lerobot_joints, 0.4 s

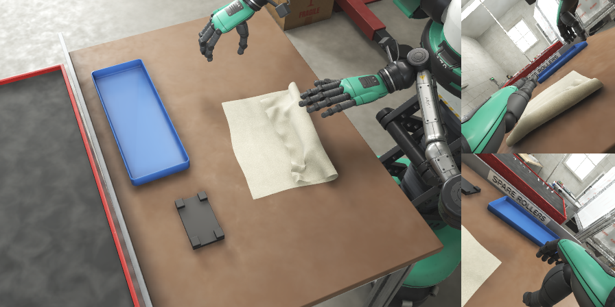R joints 83 62 -55 110 57 -76 43, 597 -257 109, 12 0 -99, 99 0 12, 70, tips 15 5 124, 21 89 125, 4 90 125, -13 90 122, -27 89 109. L joints 79 27 -84 141 5 -108 84, 419 -18 58, 47 -6 -88, -88 10 -47, 29, tips 55 -104 74, 27 -143 97, 4 -153 102, -18 -144 98, -40 -122 86. Torso joints 166. Base. Camera 943 646 948, -23 -57 -79, -93 37 0
{"right_j1.pos": 82.8, "right_j2.pos": 62.4, "right_j3.pos": -55.3, "right_j4.pos": 110.4, "right_j5.pos": 56.6, "right_j6.pos": -76.5, "right_j7.pos": 43.2, "right_grip.pos": 73, "right_thumb_x.pos": 14.6, "right_thumb_y.pos": 4.5, "right_thumb_z.pos": 124.4, "right_index_x.pos": 21.0, "right_index_y.pos": 89.0, "right_index_z.pos": 125.2, "right_middle_x.pos": 3.6, "right_middle_y.pos": 89.5, "right_middle_z.pos": 125.4, "right_ring_x.pos": -12.5, "right_ring_y.pos": 89.9, "right_ring_z.pos": 121.8, "right_little_x.pos": -27.1, "right_little_y.pos": 88.8, "right_little_z.pos": 109.3, "left_j1.pos": 79.3, "left_j2.pos": 27.4, "left_j3.pos": -84.3, "left_j4.pos": 141.1, "left_j5.pos": 4.6, "left_j6.pos": -107.9, "left_j7.pos": 84.0, "left_grip.pos": 31, "left_thumb_x.pos": 55.3, "left_thumb_y.pos": -103.9, "left_thumb_z.pos": 74.5, "left_index_x.pos": 26.9, "left_index_y.pos": -143.2, "left_index_z.pos": 97.2, "left_middle_x.pos": 4.5, "left_middle_y.pos": -153.5, "left_middle_z.pos": 102.3, "left_ring_x.pos": -17.8, "left_ring_y.pos": -144.4, "left_ring_z.pos": 97.6, "left_little_x.pos": -40.1, "left_little_y.pos": -122.2, "left_little_z.pos": 85.7, "t1.pos": 166.1, "forward.pos": 0.0, "left.pos": 0.0, "turn_left.pos": 0.0}

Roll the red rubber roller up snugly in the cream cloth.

{"right_j1.pos": 82.7, "right_j2.pos": 62.4, "right_j3.pos": -55.3, "right_j4.pos": 110.4, "right_j5.pos": 56.5, "right_j6.pos": -76.3, "right_j7.pos": 43.2, "right_grip.pos": 73, "right_thumb_x.pos": 14.6, "right_thumb_y.pos": 4.4, "right_thumb_z.pos": 124.4, "right_index_x.pos": 21.0, "right_index_y.pos": 89.7, "right_index_z.pos": 125.2, "right_middle_x.pos": 3.6, "right_middle_y.pos": 89.7, "right_middle_z.pos": 125.4, "right_ring_x.pos": -12.5, "right_ring_y.pos": 90.1, "right_ring_z.pos": 121.8, "right_little_x.pos": -27.5, "right_little_y.pos": 91.8, "right_little_z.pos": 108.0, "left_j1.pos": 74.5, "left_j2.pos": 32.0, "left_j3.pos": -95.2, "left_j4.pos": 136.9, "left_j5.pos": -6.7, "left_j6.pos": -95.0, "left_j7.pos": 88.0, "left_grip.pos": 31, "left_thumb_x.pos": 56.7, "left_thumb_y.pos": -103.9, "left_thumb_z.pos": 74.6, "left_index_x.pos": 27.0, "left_index_y.pos": -143.3, "left_index_z.pos": 97.1, "left_middle_x.pos": 4.5, "left_middle_y.pos": -153.7, "left_middle_z.pos": 102.2, "left_ring_x.pos": -17.9, "left_ring_y.pos": -144.3, "left_ring_z.pos": 97.6, "left_little_x.pos": -39.9, "left_little_y.pos": -122.8, "left_little_z.pos": 85.2, "t1.pos": 166.7, "forward.pos": 0.0, "left.pos": 0.1, "turn_left.pos": 0.0}
